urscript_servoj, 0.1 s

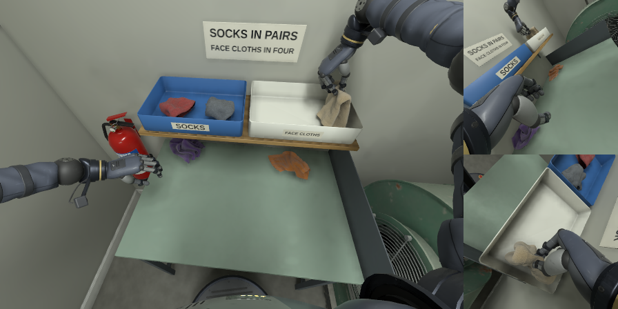R joints 109 34 -125 42 -54 84 105, 638 -401 1263, -11 -47 -87, 20 85 -49, 3, tips 15 32 126, 21 49 125, 7 50 126, -12 47 122, -27 49 109. L joints 86 64 -125 93 1 35 62, 486 230 1062, 13 -40 -91, -29 86 -42, 40, tips 15 -19 124, 21 -74 125, 4 -75 125, -13 -75 122, -28 -77 109. Torso joints 912. Base. Head -6 52. Camera 126 -8 1617, 62 -6 -78, -10 -100 0
servoj([1.9023, 0.5888, -2.1802, 0.7254, -0.9438, 1.4745, 1.8322]) # right
rq_move(247) # right
set_thumb([0.015, 0.032, 0.126]) # right
set_index([0.021, 0.049, 0.125]) # right
set_middle([0.007, 0.050, 0.126]) # right
set_ring([-0.012, 0.047, 0.122]) # right
set_little([-0.027, 0.049, 0.109]) # right
servoj([1.4992, 1.1114, -2.1856, 1.6279, 0.0198, 0.6051, 1.0744]) # left
rq_move(148) # left
set_thumb([0.015, -0.019, 0.124]) # left
set_index([0.021, -0.074, 0.125]) # left
set_middle([0.004, -0.075, 0.125]) # left
set_ring([-0.013, -0.075, 0.122]) # left
set_little([-0.028, -0.077, 0.109]) # left
set_torso([0.912])
set_base([0.000, 0.000, 0.0000])
set_head([-0.0985, 0.9003])

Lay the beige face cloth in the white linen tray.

servoj([1.8723, 0.5598, -2.1444, 0.7649, -1.0275, 1.4594, 1.9001]) # right
rq_move(255) # right
set_thumb([0.020, 0.075, 0.104]) # right
set_index([0.019, 0.028, 0.115]) # right
set_middle([0.005, 0.039, 0.120]) # right
servoj([1.4965, 1.1114, -2.1847, 1.6260, 0.0210, 0.6063, 1.0720]) # left
set_index([0.021, -0.075, 0.125]) # left
set_base([0.000, 0.000, 0.0004])
set_head([-0.1007, 0.8993])
